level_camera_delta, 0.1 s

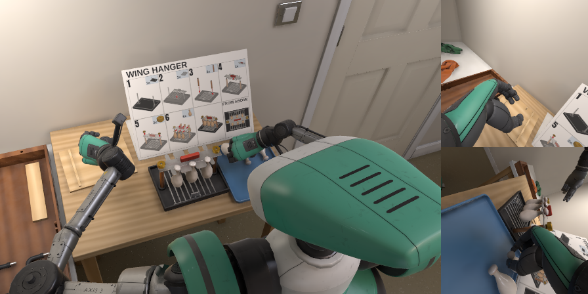R 139 1127 920, -21 88 42, -90 0 -44, 7, tips 15 30 125, 16 60 126, 7 45 66, -10 42 59, -22 41 54. L -252 952 823, 12 64 76, 99 -1 -15, 29, tips 15 -24 124, 24 -69 125, 6 -69 125, -10 -40 66, -22 -40 60. Base. Camera 1166, 6 76 65, 100 -8 0

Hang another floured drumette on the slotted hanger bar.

R497464501499500500493t501507498i501494498m500500500r500500500l501499501 L500500500500500500501t500500500i500500500m500500500r500500499l500500500 B500500500
